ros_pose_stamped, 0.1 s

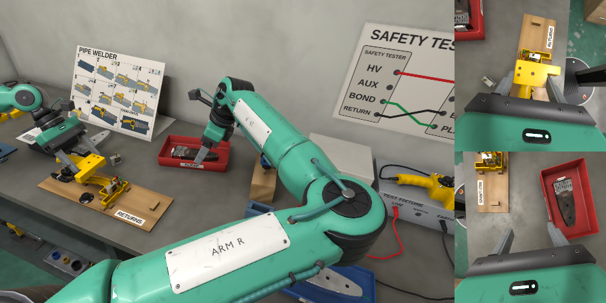R 569 -410 143, 8 39 -92, 98 -19 1, 74. L 550 -73 104, -22 -55 -81, -93 37 0, 67. Camera -12 -457 599, 79 -3 -62, 0 -100 6
right_pose: {position: {x: 0.5695, y: -0.4099, z: 0.1434}, orientation: {x: -0.754, y: -0.626, z: -0.158, w: 0.125}}
right_gripper: {position: 0.0743}
left_pose: {position: {x: 0.5495, y: -0.0729, z: 0.1036}, orientation: {x: 0.535, y: -0.785, z: 0.175, w: 0.257}}
left_gripper: {position: 0.0674}

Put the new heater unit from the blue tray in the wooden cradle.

right_pose: {position: {x: 0.5171, y: -0.4418, z: 0.1572}, orientation: {x: -0.766, y: -0.615, z: -0.147, w: 0.118}}
left_pose: {position: {x: 0.5493, y: -0.0730, z: 0.1043}, orientation: {x: 0.535, y: -0.785, z: 0.175, w: 0.257}}
left_gripper: {position: 0.0575}
